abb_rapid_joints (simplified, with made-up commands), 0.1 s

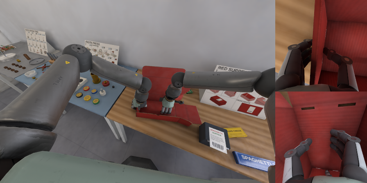R joints 96 29 -115 103 -65 -8 -18, 531 -138 25, 16 0 -99, -99 -1 -16, 51, tips 0 -35 145, 23 33 147, 0 33 147, -23 33 147. L joints 98 11 -119 103 -68 -15 -88, 516 57 21, 29 10 -95, 3 -100 -9, 10, tips 0 12 139, 23 -16 144, 0 -16 144, -23 -16 145. Torso joints 683. Base. Camera 126 9 628, 66 10 -74, 14 -99 0
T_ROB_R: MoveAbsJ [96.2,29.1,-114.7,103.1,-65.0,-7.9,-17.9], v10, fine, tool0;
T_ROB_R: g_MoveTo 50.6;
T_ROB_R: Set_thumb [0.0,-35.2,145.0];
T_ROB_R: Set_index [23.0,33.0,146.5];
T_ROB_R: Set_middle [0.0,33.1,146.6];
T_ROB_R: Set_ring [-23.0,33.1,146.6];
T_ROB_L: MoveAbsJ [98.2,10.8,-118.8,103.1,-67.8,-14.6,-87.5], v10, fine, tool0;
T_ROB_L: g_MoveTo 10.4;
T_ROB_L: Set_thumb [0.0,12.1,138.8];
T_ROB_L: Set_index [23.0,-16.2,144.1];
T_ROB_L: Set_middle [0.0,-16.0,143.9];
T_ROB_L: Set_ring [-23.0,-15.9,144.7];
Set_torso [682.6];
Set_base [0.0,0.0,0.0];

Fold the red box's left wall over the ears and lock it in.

T_ROB_R: MoveAbsJ [94.9,29.3,-115.7,103.5,-63.5,-10.6,-18.0], v100, fine, tool0;
T_ROB_R: g_MoveTo 57.3;
T_ROB_R: Set_thumb [0.0,-34.4,144.6];
T_ROB_R: Set_index [23.0,42.8,148.5];
T_ROB_R: Set_middle [0.0,39.9,148.6];
T_ROB_R: Set_ring [-23.0,45.0,148.5];
T_ROB_L: MoveAbsJ [97.6,18.8,-118.6,107.4,-60.2,-16.5,-93.7], v400, fine, tool0;
T_ROB_L: g_MoveTo 0.0;
T_ROB_L: Set_thumb [0.0,-1.0,134.3];
T_ROB_L: Set_index [23.0,-11.2,142.7];
T_ROB_L: Set_middle [0.0,-8.9,141.8];
T_ROB_L: Set_ring [-23.0,-6.2,142.3];
Set_torso [680.7];
